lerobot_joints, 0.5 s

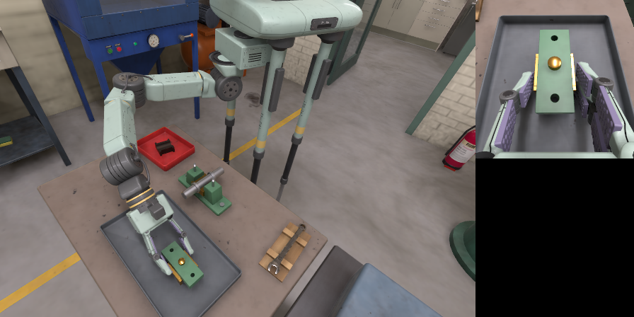R joints 5 97 -90 85 -59 48 -34, 636 527 35, -19 72 -67, 97 25 0, 53. Torso joints 613. Base. Camera 687 808 620, -42 -60 -69, -86 50 8
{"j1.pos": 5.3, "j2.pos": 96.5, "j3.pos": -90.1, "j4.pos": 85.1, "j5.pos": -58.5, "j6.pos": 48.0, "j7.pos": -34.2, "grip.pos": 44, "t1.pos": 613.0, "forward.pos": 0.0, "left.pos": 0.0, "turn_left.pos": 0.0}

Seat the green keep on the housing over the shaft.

{"j1.pos": 6.1, "j2.pos": 99.7, "j3.pos": -87.2, "j4.pos": 85.6, "j5.pos": -56.7, "j6.pos": 50.7, "j7.pos": -32.5, "grip.pos": 37, "t1.pos": 613.2, "forward.pos": -0.1, "left.pos": 0.1, "turn_left.pos": 0.0}
